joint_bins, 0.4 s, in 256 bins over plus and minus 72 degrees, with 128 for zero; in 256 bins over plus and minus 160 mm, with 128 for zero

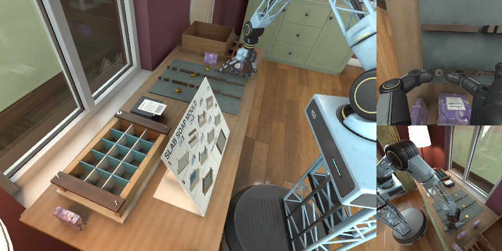R joints 71 56 3 91 -5 32 -52, 319 -677 24, 0 -1 -100, 98 -22 0, 26, tips 0 -26 158, 30 124 157, 0 24 160, -30 125 157. Torso joints 604. Base. Camera 549 500 726, 4 -70 -72, -99 -12 6

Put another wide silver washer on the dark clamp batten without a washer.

128 129 128 127 128 128 128 43 128 128 128 128 128 128 128 128 128 128 128 128 128 128 128 128
